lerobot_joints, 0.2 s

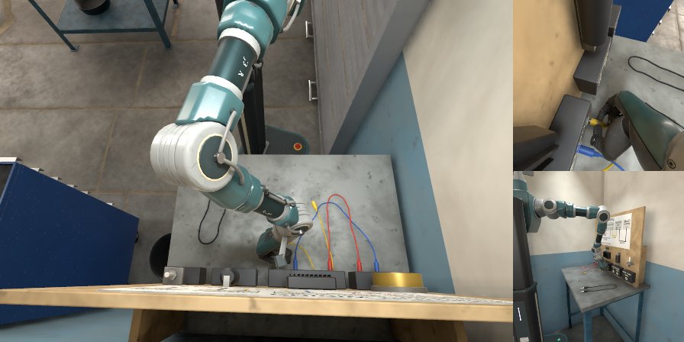R joints -17 89 -42 98 51 -50 -147, 234 -577 871, 47 -30 -83, -88 -23 -42, 0, tips 17 35 106, 19 55 108, 6 45 63, -10 43 56, -22 41 51. Torso joints 867. Base. Camera 232 -627 1705, -18 32 -93, 93 36 -5
{"j1.pos": -17.2, "j2.pos": 89.5, "j3.pos": -42.1, "j4.pos": 98.1, "j5.pos": 50.8, "j6.pos": -50.0, "j7.pos": -146.7, "grip.pos": 0, "thumb_x.pos": 17.2, "thumb_y.pos": 35.1, "thumb_z.pos": 106.3, "index_x.pos": 18.5, "index_y.pos": 55.5, "index_z.pos": 108.4, "middle_x.pos": 6.4, "middle_y.pos": 44.6, "middle_z.pos": 63.3, "ring_x.pos": -10.0, "ring_y.pos": 42.7, "ring_z.pos": 56.2, "little_x.pos": -22.2, "little_y.pos": 41.5, "little_z.pos": 51.1, "t1.pos": 867.2, "forward.pos": 0.0, "left.pos": 0.0, "turn_left.pos": 0.0}

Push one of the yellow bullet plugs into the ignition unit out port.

{"j1.pos": -16.9, "j2.pos": 88.9, "j3.pos": -41.9, "j4.pos": 96.6, "j5.pos": 49.8, "j6.pos": -50.0, "j7.pos": -146.8, "grip.pos": 0, "thumb_x.pos": 20.2, "thumb_y.pos": 53.3, "thumb_z.pos": 95.1, "index_x.pos": 22.6, "index_y.pos": 38.1, "index_z.pos": 96.8, "middle_x.pos": 6.3, "middle_y.pos": 44.6, "middle_z.pos": 63.3, "ring_x.pos": -10.1, "ring_y.pos": 42.9, "ring_z.pos": 56.4, "little_x.pos": -21.9, "little_y.pos": 41.5, "little_z.pos": 51.1, "t1.pos": 867.2, "forward.pos": 0.0, "left.pos": -0.2, "turn_left.pos": 0.0}
